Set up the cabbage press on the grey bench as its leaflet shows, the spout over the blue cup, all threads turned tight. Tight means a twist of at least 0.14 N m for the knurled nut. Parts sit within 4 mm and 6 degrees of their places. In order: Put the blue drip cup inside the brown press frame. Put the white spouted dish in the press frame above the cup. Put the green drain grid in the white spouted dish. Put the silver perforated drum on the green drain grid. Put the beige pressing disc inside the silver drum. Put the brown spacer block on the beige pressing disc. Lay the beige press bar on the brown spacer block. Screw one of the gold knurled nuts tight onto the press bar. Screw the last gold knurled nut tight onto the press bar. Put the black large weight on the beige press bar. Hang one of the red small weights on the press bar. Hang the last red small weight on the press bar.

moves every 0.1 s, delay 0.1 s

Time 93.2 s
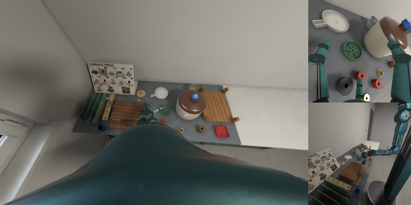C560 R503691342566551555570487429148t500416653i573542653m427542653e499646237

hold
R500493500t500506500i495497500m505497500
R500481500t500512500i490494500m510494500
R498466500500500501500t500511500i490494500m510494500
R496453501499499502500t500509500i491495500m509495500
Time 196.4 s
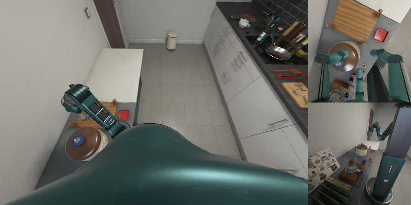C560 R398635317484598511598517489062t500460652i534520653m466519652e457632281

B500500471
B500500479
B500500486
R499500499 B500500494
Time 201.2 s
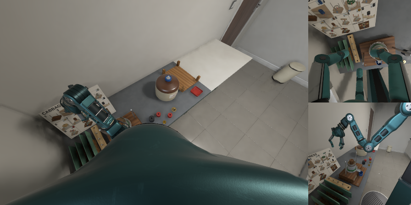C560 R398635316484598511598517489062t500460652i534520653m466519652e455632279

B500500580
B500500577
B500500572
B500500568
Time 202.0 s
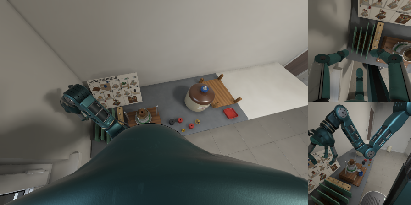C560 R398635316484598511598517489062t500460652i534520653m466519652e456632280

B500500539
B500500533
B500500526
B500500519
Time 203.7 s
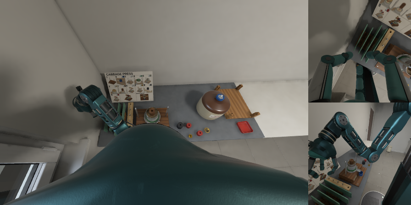C560 R407647326483597518598515509039t500472652i524514652m476514652e469637279

R529541526506483499500t500501500i499499500m501499500
R529543523504482498500t500504499i496498499m504497499
R529544520502481496500t500503500i498499500m502499500
R528545518500481495500t500502499i496498499m503498499
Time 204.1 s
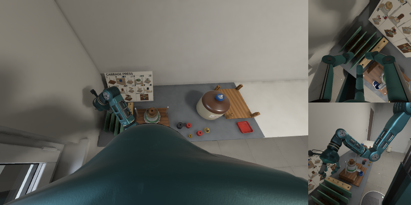C560 R419664336480596520593512534031t500476652i520512652m479512652e477640279

R526544516499482493500t500500501i500500501m500500501
R525544514498482492500t500501500i498499500m502499500
R525544513498482491500t500505499i495497498m506497498
R525544512498483491500t500500501i501501500m500500501
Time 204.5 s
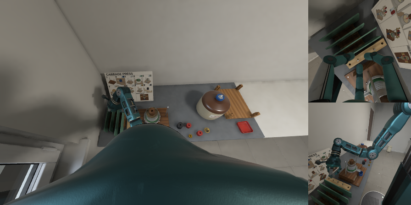C560 R430683342485598514582504557028t500477652i518511652m481511652e479638285

R523542511499484492500t500499501m498501501
R521539510500485492500
R516531507500489494500t500499500i502501501
R510522504500493496500
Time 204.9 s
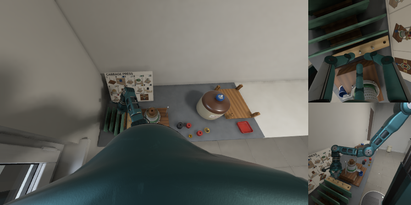C560 R439700346494599510568497574029t500477653i520511652m480511652e478633293

R505512502500496498500
R501504501
R501501500
R500501500
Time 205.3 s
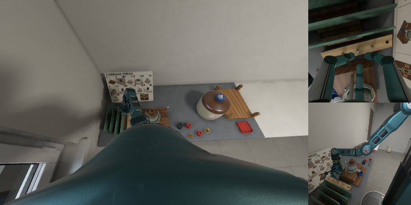C560 R441704347496599509564495577030t500477653i520512652m480512652e477632295

hold
hold
hold
R499510499501500499500
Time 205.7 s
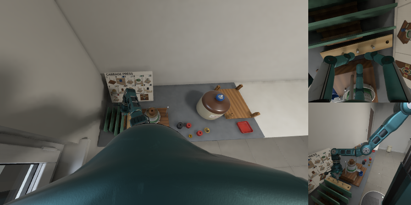C560 R441705347496599509564495577030t500477653i520512652m480512652e477632295

R498520498501501499500
R497526498
R498526500
R499522501
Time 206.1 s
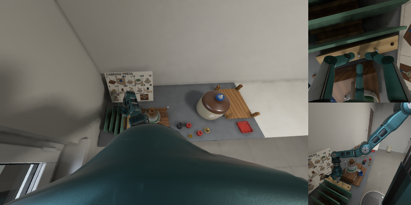C560 R440714347497599510564494576030t500477653i520512652m480512652e475629298

R500516500
R500509500
hold
R500500500
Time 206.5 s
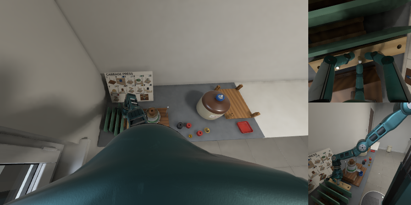C560 R440719347497599510564494576030t500477653i520512652m480512652e474626302

hold
hold
Rt500503500i498499500m502499500
Rt500505500i496497500m504498500
Rt500505500
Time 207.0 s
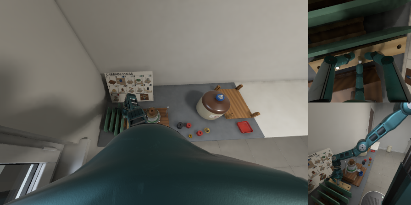C560 R440719347497599510564494576026t500479653i519511653m481511652e474626302

Rt500505500i495497500m504498500
Rt500505500i495497500m504498500
Rt500505500i495497500m504498500
Rt500505500i495497500m504497500
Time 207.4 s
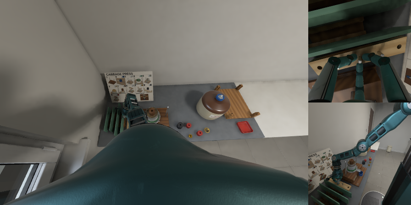C560 R440719347497599510564494576014t500486653i513508653m486508653e474626302

Rt500505500i495497500m505497500
Rt500505500i495497500m505497500
Rt500500499i499500500m505497500
Rt500504498i495497497m504497498
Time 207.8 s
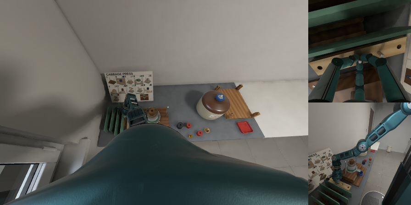C560 R440719347497599510564494576007t500488653i510506654m490506654e474626302

Rt500509495i489493493m510494493
R500499500t500511495i487492492m512493492
R500492501
R500484501m511494493
R500480500
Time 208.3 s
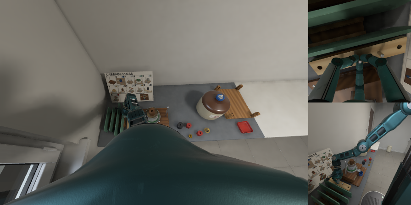C560 R440717347497599510564494576005t500490653i509505653m490506653e475628299

R500482499t500510495i487492492m512493493
R500488499t500512494i485491491m513492492
Rt500513493i484490489m515491490
R500499500i483490489
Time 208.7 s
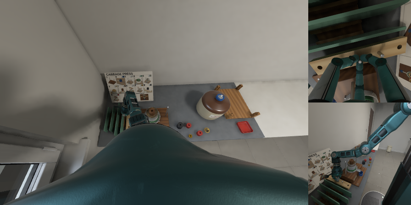C560 R440711347497599510564494576005t500490653i509505653m490506652e476631296

hold
Rt500513493
hold
R501498500500501500500
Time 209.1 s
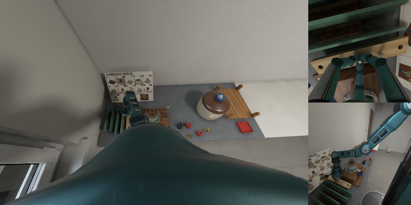C560 R440711347497599510564494576004t500490652i509505653m490506652e476631296

R504491503500504500500
R507482506500508500500
R512473510500513500500
R515469512499517500500
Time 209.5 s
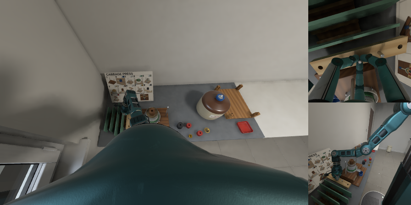C560 R442706348498599510570494571004t500490652i509505653m490506652e479633294

R518466514499519500500
R518465515500519500500
R518466516500520500500
R518466515500520500500
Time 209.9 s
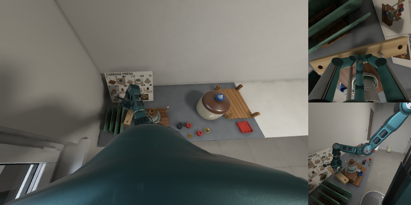C560 R450692354500599510586495550004t500490652i509505653m490506652e483634294

R518466516500520500500
R518466515499520500500
R518467515499519500500
R518467515500520500500
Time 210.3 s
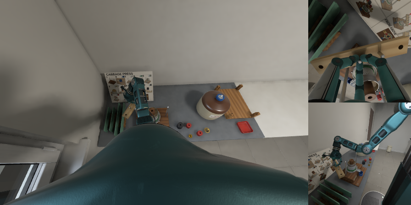C560 R457679360502600508597496523004t500490652i509505653m490506652e486632296

R518467515500520500500
R517468515500520500500
R517469515500520500500
R517470515500520500500
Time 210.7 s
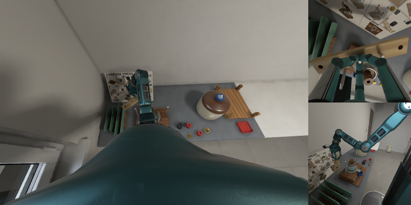C560 R464666367504600507600496495004t500490652i509505653m490506652e488630300

R518470515500519500500
R518470515500519500500
R517470514500520500500
R517471514500520500500
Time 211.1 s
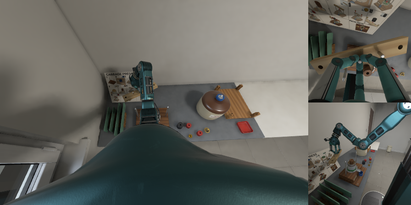C560 R472654373506600506595496468004t500490652i509505653m490506652e490625306

R516472514500519500500
R515474513500517500500i484489489m516490489
R512480510500514500500i484489489m516490489
R508486507500510499500i484489489m515490490
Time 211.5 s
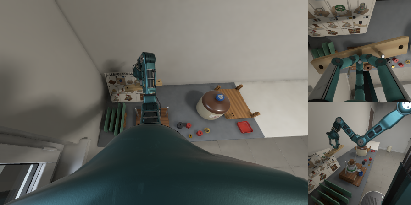C560 R478643378506600504583497444004t500490652i509505653m491505652e492620311

R504492503501505499500i484489489m515490490
Ri484489489m515490490
Ri484489489m515490490
Ri484489489m515490490
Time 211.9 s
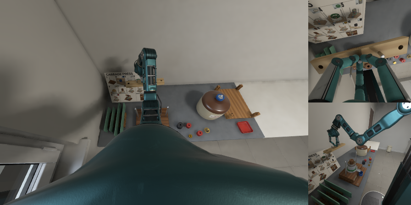C560 R480640379507600504579497439004t500490652i509505653m491505652e492620312

Ri484489489m515490490
Ri484489489m515490490 B500500491
Ri484489489m515490490 B500500479
R501499500i484489489m515490490 B500500472
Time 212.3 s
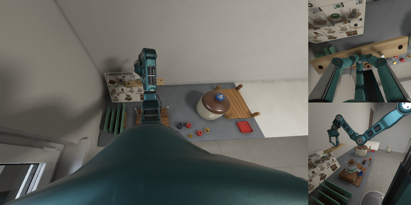C560 R480640379507600504579496439004t500490652i509505653m491505652e493620312

R502499500i484489489m515490490 B500500480
R501499500i484489489m515490490 B496500492
Ri484489489m515490490 B484500499
R498498498500500500500i484489489m515490490 B468500501
